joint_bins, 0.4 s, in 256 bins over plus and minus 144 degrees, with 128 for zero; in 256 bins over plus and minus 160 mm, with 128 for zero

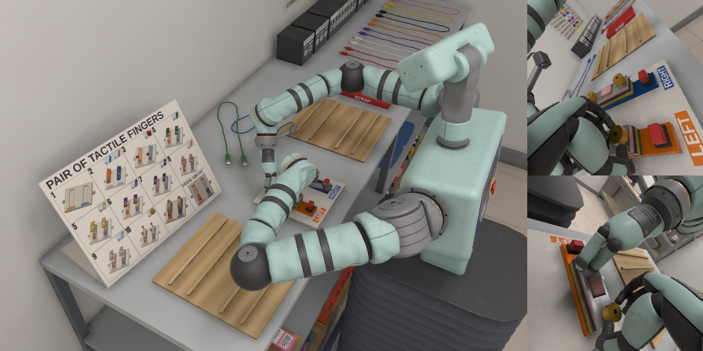R joints 93 30 -78 76 143 -76 -44, 473 59 905, 0 0 -100, -51 86 0, 15, tips 14 20 91, 14 59 91, 5 36 62. L joints 68 58 -61 132 81 -72 50, 392 57 905, -1 0 -100, -50 87 1, 16, tips 14 -19 90, 14 -59 91, 6 -37 62. Torso joints 209. Base. Camera 11 926 1847, 36 -64 -68, -87 -50 1

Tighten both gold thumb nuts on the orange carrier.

128 128 128 128 128 128 128 27 129 132 128 128 124 129 128 128 128 128 128 128 128 128 128 128 29 129 124 128 128 133 128 128 128 128 128 128 128 128
